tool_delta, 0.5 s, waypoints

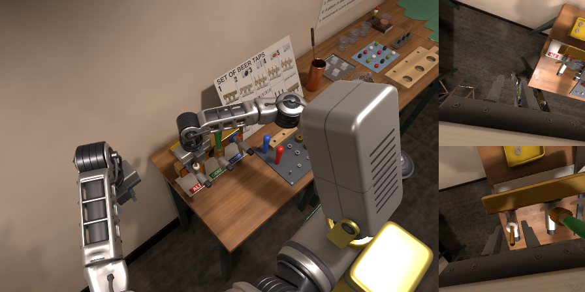R -101 863 520, 0 100 0, 76 0 65, 40. L -255 699 311, 0 100 0, 72 0 70, 34. Base. Camera 1052, -2 82 57, 100 3 0

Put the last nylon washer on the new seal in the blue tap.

R446533490501501500500 L500499500 B500500500
